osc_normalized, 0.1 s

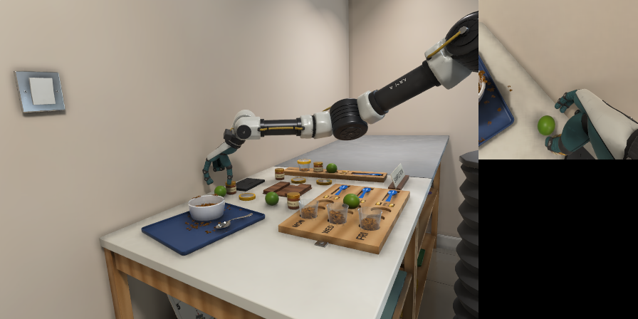R 434 -740 59, 0 0 -100, 70 -71 0, 57, tips 14 11 125, 24 83 125, 6 83 126, -10 40 66, -21 39 60. Base. Camera 747 215 316, -37 -91 -18, -92 39 -7

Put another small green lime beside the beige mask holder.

[-0.005, 0.013, -0.050, 0.014, 0.006, 0.000, -0.21, 0.000, 0.000, 0.000, 0.000, 0.000, 0.000, 0.000, 0.000, 0.000, 0.000, 0.000, 0.000, 0.000, 0.000, 0.000, 0.000, 0.000, 0.000]
